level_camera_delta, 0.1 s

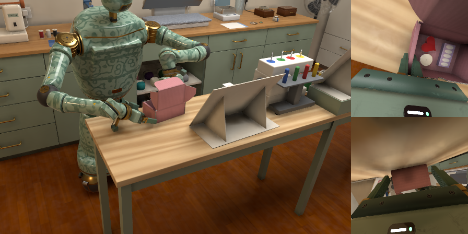R -102 728 1191, 58 51 64, -74 0 67, 110. L 33 715 1328, 22 93 -30, -81 0 -59, 9. Base. Camera 1515, 3 52 85, 100 -5 0

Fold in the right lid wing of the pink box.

R511503511500500500500 L500500500500500500491 B500500500
